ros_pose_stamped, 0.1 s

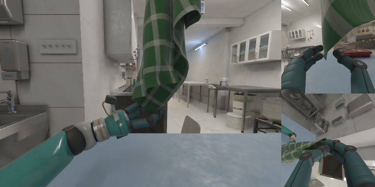R 514 -75 1506, 44 78 -44, 58 13 80, 0, tips 0 1 143, 12 0 144, -12 5 147. L 592 -47 1014, 26 -93 28, -94 -31 -16, 22, tips 0 20 145, 12 -19 147, -12 -20 146. Base. Head 0 7. Camera 201 0 1107, 99 0 -12, 0 -100 0
right_pose: {position: {x: 0.5137, y: -0.0746, z: 1.5060}, orientation: {x: 0.396, y: 0.751, z: 0.528, w: 0.014}}
right_gripper: {position: 0.0000}
right_thumb: {thumb_x: 0.0000, thumb_y: 0.0009, thumb_z: 0.1428}
right_index: {index_x: 0.0115, index_y: -0.0001, index_z: 0.1441}
right_middle: {middle_x: -0.0115, middle_y: 0.0046, middle_z: 0.1473}
left_pose: {position: {x: 0.5919, y: -0.0471, z: 1.0144}, orientation: {x: 0.445, y: -0.403, z: 0.676, w: 0.427}}
left_gripper: {position: 0.0225}
left_thumb: {thumb_x: 0.0000, thumb_y: 0.0202, thumb_z: 0.1452}
left_index: {index_x: 0.0115, index_y: -0.0189, index_z: 0.1466}
left_middle: {middle_x: -0.0115, middle_y: -0.0199, middle_z: 0.1463}
base: {forward: 0.0000, left: 0.0000, turn_left: 0.000}
head: {pan: 0.000, tilt: 0.119}

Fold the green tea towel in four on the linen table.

right_pose: {position: {x: 0.5136, y: -0.0748, z: 1.5060}, orientation: {x: 0.395, y: 0.751, z: 0.528, w: 0.014}}
right_thumb: {thumb_x: 0.0000, thumb_y: 0.0201, thumb_z: 0.1302}
right_index: {index_x: 0.0115, index_y: -0.0133, index_z: 0.1367}
right_middle: {middle_x: -0.0115, middle_y: -0.0154, middle_z: 0.1363}
left_pose: {position: {x: 0.5920, y: -0.0472, z: 1.0145}, orientation: {x: 0.445, y: -0.403, z: 0.676, w: 0.427}}
left_gripper: {position: 0.0147}
left_thumb: {thumb_x: 0.0000, thumb_y: 0.0162, thumb_z: 0.1452}
left_index: {index_x: 0.0115, index_y: -0.0139, index_z: 0.1466}
left_middle: {middle_x: -0.0115, middle_y: -0.0159, middle_z: 0.1463}
base: {forward: -0.0002, left: 0.0000, turn_left: 0.000}
head: {pan: -0.003, tilt: 0.120}
